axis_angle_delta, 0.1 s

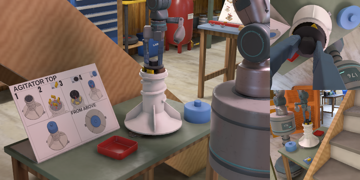R 492 99 294, 0 0 -100, -62 -78 0, 35. Base. Camera -925 1053 778, 81 -48 -34, -51 -86 0

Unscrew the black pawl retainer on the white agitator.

position: 0.7 -0.3 0.3; rotation: 0.01 -0.02 1.00 26.0; gripper: 0.0
base: 0.0 0.0 0.0
